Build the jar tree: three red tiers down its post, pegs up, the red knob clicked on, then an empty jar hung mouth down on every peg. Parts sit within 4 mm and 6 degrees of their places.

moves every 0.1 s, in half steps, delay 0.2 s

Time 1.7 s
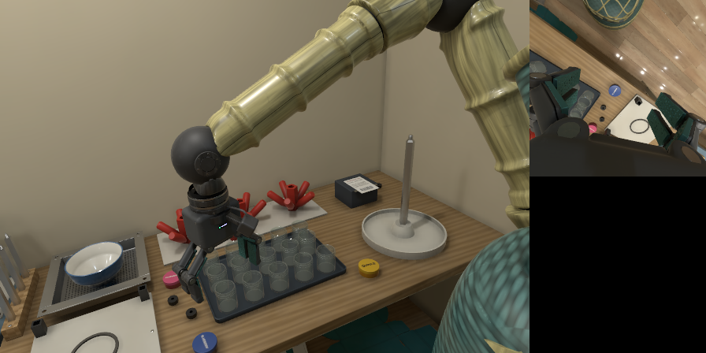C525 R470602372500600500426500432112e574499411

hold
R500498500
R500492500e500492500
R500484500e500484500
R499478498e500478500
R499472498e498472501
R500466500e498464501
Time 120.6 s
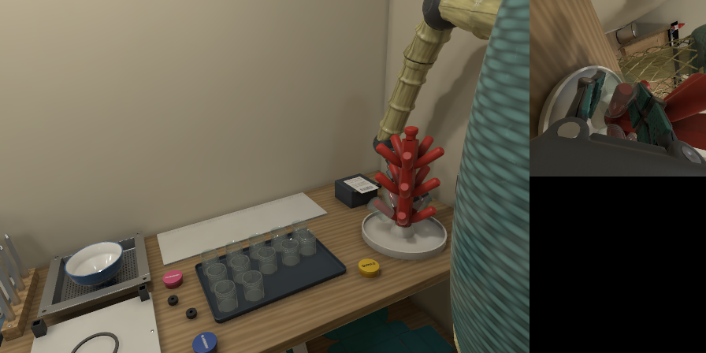C525 R609641494524550417453431445050e612504491

hold
hold
hold
hold
hold
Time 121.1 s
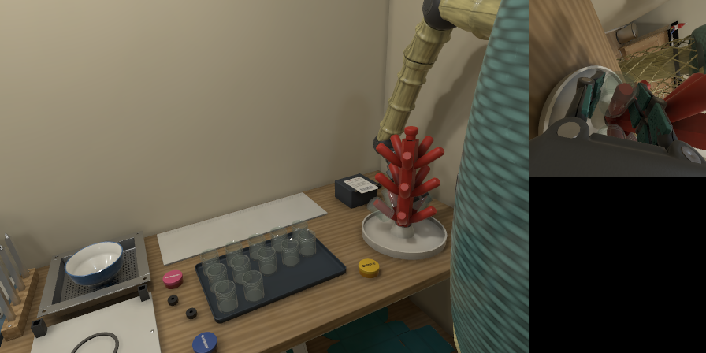C525 R609641494523550417453431445052e612504491

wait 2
R496492509
R492484525
R486470547
R480460564502500501500
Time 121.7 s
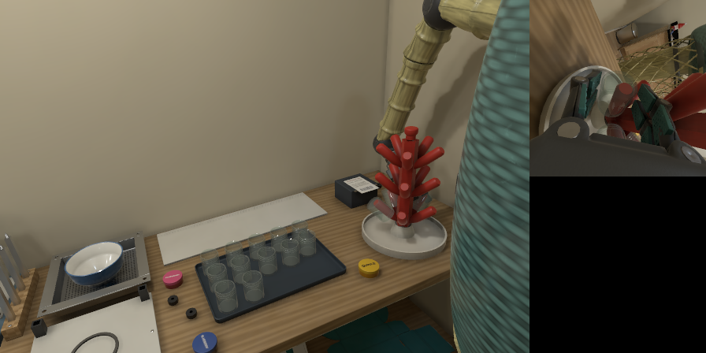C525 R609641495523550417453431445062e612504491

R475454575511506509500
R470454579521510517500
R458458572527512522500
R437464565527512524500
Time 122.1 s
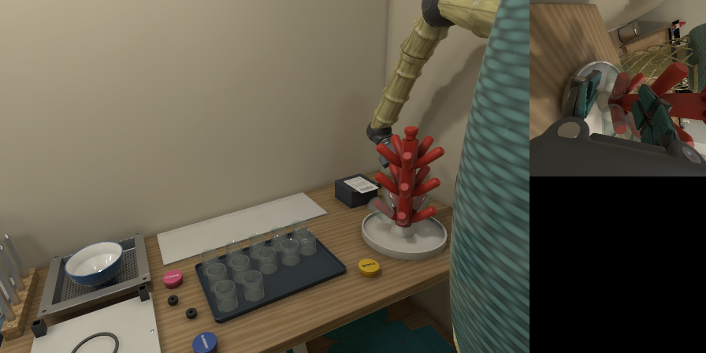C525 R606634506522552418454431444062e613502490

R419472554527510524500
R409476544527510522500
R401480532527512522500
R395484519524512520500
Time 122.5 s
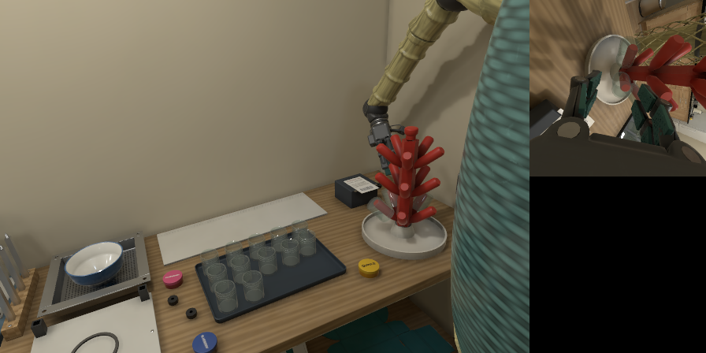C525 R595626522505570428460436435062e618494489

R392486507522510521500
R390488500522508519500
R391492489522508519500
R395494480522508519500
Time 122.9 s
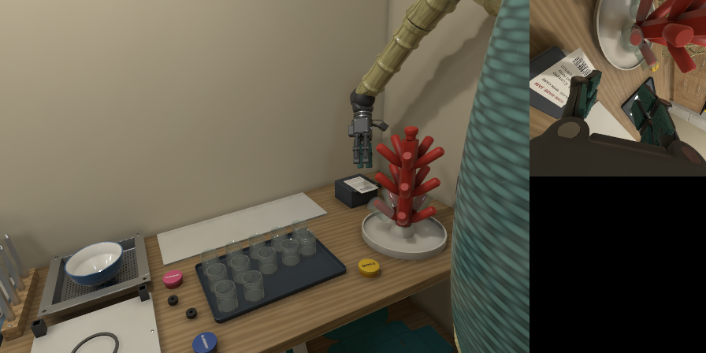C525 R570621529486582445465444425062e618487487

R395494473521508517500
R397496466519508517500
R399496458517508518500
R404498452517508518500
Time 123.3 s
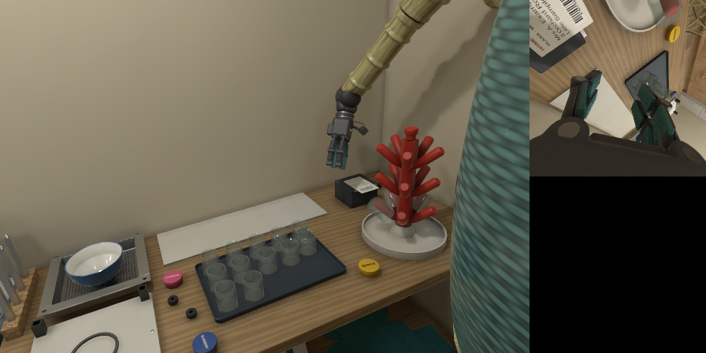C525 R546620526473587459467452419062e615482486

R406500445519506517500
R408502438519506516500
R413502433517506516500
R416502428517506516500
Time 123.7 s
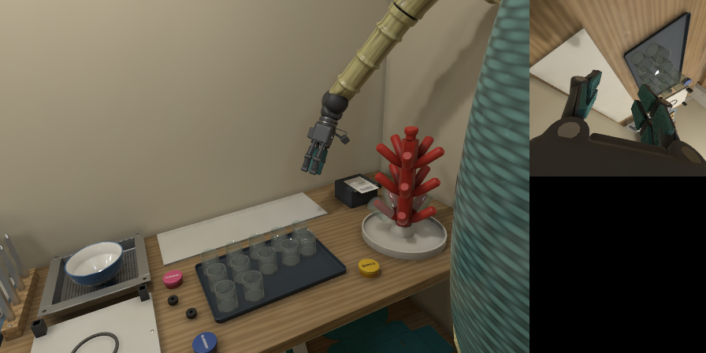C525 R525619517459587473469459414062e612478484

R423504424517506516500
R426506419517506516500
R431506415515506517500
R436508412516506519500
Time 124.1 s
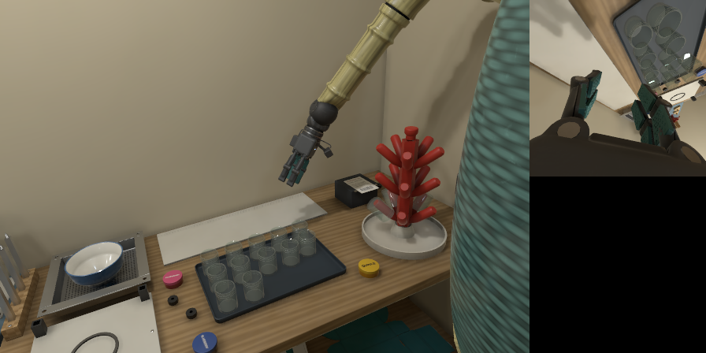C525 R506620502449585487469467411062e607477483

R441508408517506518500
R446510405517506516500
R450510402517506516500
R456512400517506518500
